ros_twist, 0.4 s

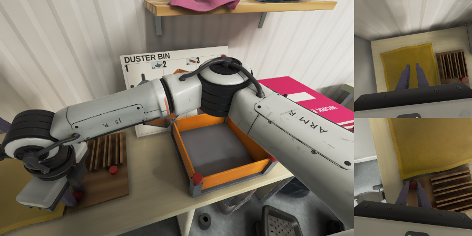R 366 206 24, 9 24 -97, 94 -33 0, 25. L 535 372 164, 25 1 -97, 2 -100 0, 20. Base. Head -15 42. Camera 151 -22 437, 72 -19 -67, -26 -97 0

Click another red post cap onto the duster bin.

right_twist: {linear: {x: 0.000, y: -0.004, z: 0.027}, angular: {x: 0.00, y: 0.00, z: 0.00}}
right_gripper: {position: 0.022}
left_twist: {linear: {x: 0.000, y: 0.000, z: 0.000}, angular: {x: 0.00, y: 0.00, z: 0.00}}
left_gripper: {position: 0.020}
cmd_vel: {linear: {x: 0.000, y: 0.000}, angular: {z: 0.000}}
head: {pan: 0.00, tilt: 0.00}
